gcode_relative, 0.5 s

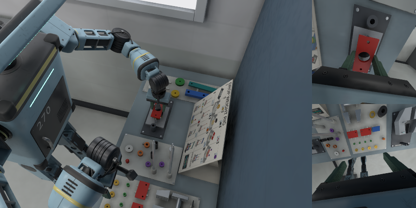R 387 -192 312, 0 0 -100, 0 -100 0, 110. L 445 289 78, 0 0 -100, -100 5 0, 49. Base. Camera 593 -460 1182, -12 57 -81, 98 22 1

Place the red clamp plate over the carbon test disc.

T2 G91 G1 X-0.1 Y-3.0 Z-7.6 A0.0 B0.0 C0.0 S35.1
